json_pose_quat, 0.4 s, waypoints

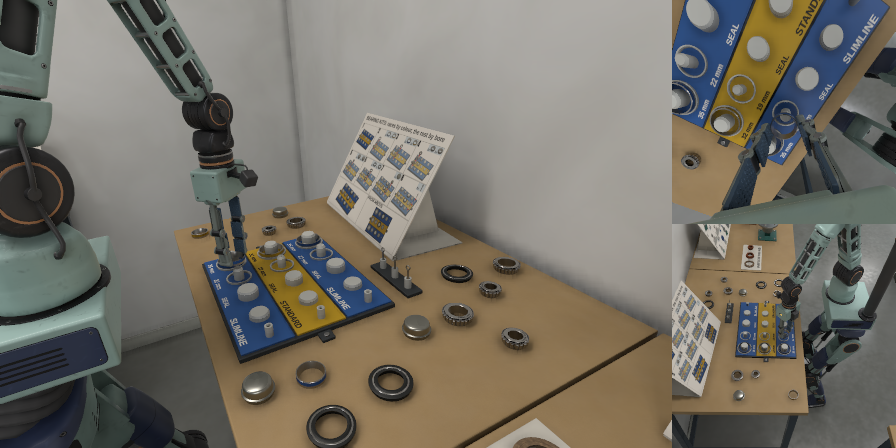R 306 172 64, 0 1 -100, -71 -70 0, 44. Base. Camera 188 -591 435, 39 83 -40, 89 -45 -6
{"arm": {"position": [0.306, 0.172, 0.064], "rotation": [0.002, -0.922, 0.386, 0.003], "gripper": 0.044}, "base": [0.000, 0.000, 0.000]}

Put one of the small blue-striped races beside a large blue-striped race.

{"arm": {"position": [0.308, 0.162, 0.040], "rotation": [-0.004, -0.922, 0.386, -0.003], "gripper": 0.034}}
